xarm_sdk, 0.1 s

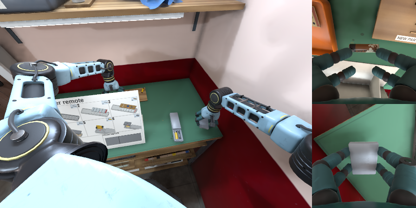R 545 -18 61, 0 0 -100, -31 95 0, 43, tips 18 -30 130, 19 29 131, -19 29 131, -19 -30 131. L 410 529 73, -14 -13 -98, 76 -65 -3, 35, tips 19 26 110, 19 -26 110, -19 -22 109, -19 22 109. Base. Head 31 50. Camera 120 43 633, 54 33 -77, 52 -85 0
right.set_servo_cartesian([545.3, -18.0, 61.0, 179.9, 0.1, -162.0])
right.set_gripper_position(326)
right.move_thumb(18.2, -29.9, 130.4)
right.move_index(18.6, 29.2, 130.7)
right.move_middle(-18.6, 29.4, 130.9)
right.move_ring(-18.6, -29.7, 130.7)
left.set_servo_cartesian([410.4, 528.6, 73.2, -178.5, 11.1, 49.8])
left.set_gripper_position(267)
left.move_thumb(18.7, 25.6, 110.0)
left.move_index(18.6, -25.7, 109.9)
left.move_middle(-18.6, -22.4, 108.9)
left.move_ring(-18.6, 22.3, 108.6)
base.move(0.0, 0.0, 0.0)
head.move(31.4, 50.4)

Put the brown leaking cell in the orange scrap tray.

right.set_servo_cartesian([545.4, -18.2, 61.0, 179.9, 0.1, -162.0])
right.set_gripper_position(213)
right.move_thumb(18.3, -2.2, 121.9)
right.move_index(18.6, -15.2, 106.0)
right.move_middle(-18.6, -14.3, 108.9)
right.move_ring(-18.6, 13.8, 107.8)
left.set_servo_cartesian([379.0, 557.9, 68.0, -178.8, 11.8, 47.2])
left.set_gripper_position(153)
left.move_thumb(18.7, 22.6, 108.9)
left.move_index(18.6, -21.7, 107.9)
left.move_middle(-18.6, -22.2, 108.8)
left.move_ring(-18.6, 22.0, 108.5)
base.move(0.2, -0.1, 0.0)
